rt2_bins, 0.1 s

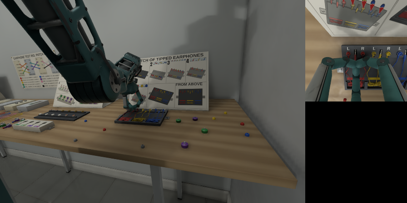R 230 480 25, 7 12 -99, 47 -88 -7, 0, tips 0 -7 135, 6 3 136, -6 4 136. Base. Camera 195 -172 255, 20 93 -30, 97 -24 -10

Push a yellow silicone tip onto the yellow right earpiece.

0 127 128 131 121 132 128 255 128 125 130 131 130 131 125 130 131 128 128 128
